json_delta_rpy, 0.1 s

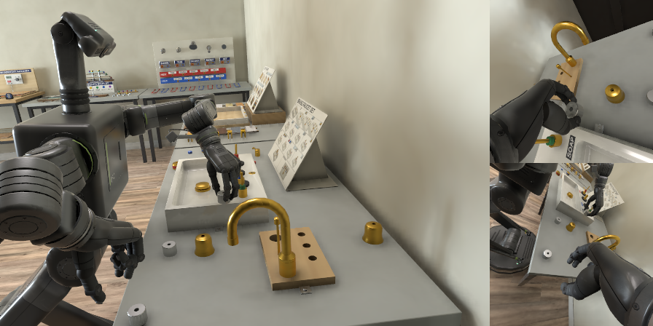R 177 -423 178, 1 1 -100, 39 92 1, 42, tips 15 18 124, 24 76 125, 6 76 125, -10 40 66, -22 39 60. L 362 -9 124, 1 -1 -100, -59 81 -1, 27, tips 16 -26 124, 24 -68 125, 6 -69 125, -10 -41 57, -22 -41 51. Base. Camera 361 -895 519, 7 94 -33, 99 -10 -6

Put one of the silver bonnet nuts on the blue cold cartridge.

{"left": {"position": {"x": 2.1, "y": 19.5, "z": 12.1}, "rotation": {"roll": -0.1, "pitch": -0.1, "yaw": 0.9}, "grip": 0.13, "ring": {"ring_x": -0.3, "ring_y": -1.2, "ring_z": -0.6}}}
